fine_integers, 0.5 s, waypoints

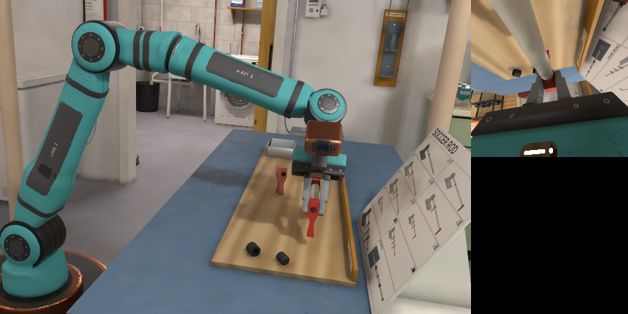R 841 -108 900, 3 -57 -82, 100 6 0, 22. Camera 880 -1003 1264, -22 93 -29, 97 25 6
84087,-10769,90021,18091,19257,-5736,2230

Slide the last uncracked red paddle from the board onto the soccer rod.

83873,-6846,89997,18061,19248,-5766,4630
